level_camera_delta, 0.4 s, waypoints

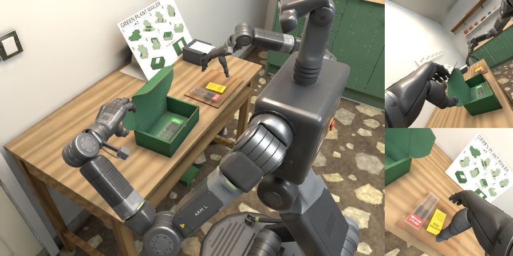R 100 811 1221, 0 100 0, -90 0 44, 96, tips 15 -10 124, 21 104 125, 4 104 125, -13 104 122, -28 101 104. L -195 669 739, 22 74 63, -25 67 -70, 56, tips 15 -11 124, 21 -82 125, 4 -82 125, -13 -83 122, -28 -85 109. Base. Camera 1767, 0 69 73, 100 0 0

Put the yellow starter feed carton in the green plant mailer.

R505589506500499500500t500500500m500500500l500501500 L499500500t500500500i500500501m500500500r500500500l500500500
